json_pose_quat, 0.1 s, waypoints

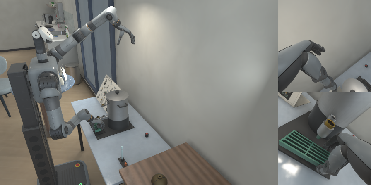R 362 -40 59, 0 1 -100, 99 10 0, 47, tips 17 14 123, 26 77 125, 6 77 124, -13 42 56. L 632 -24 779, 0 0 -100, -100 0 0, 96, tips 17 13 122, 29 -106 123, 6 -107 125, -18 -107 121. Base. Camera 174 -1391 1115, 34 82 -46, 93 -38 2
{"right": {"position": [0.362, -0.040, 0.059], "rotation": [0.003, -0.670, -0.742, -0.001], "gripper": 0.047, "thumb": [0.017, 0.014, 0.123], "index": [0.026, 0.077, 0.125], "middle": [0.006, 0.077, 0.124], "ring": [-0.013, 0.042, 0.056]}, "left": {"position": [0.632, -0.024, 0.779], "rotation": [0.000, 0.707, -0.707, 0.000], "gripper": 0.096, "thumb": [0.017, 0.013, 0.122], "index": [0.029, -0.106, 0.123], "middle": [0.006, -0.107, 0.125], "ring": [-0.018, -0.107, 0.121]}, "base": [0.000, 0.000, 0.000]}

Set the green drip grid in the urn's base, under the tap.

{"right": {"position": [0.390, -0.037, 0.054], "rotation": [0.004, -0.670, -0.742, -0.003], "gripper": 0.033, "thumb": [0.018, 0.027, 0.121], "index": [0.025, 0.070, 0.124], "middle": [0.006, 0.070, 0.123], "ring": [-0.013, 0.042, 0.057]}, "left": {"position": [0.631, -0.024, 0.779], "rotation": [0.001, 0.707, -0.707, 0.001]}}
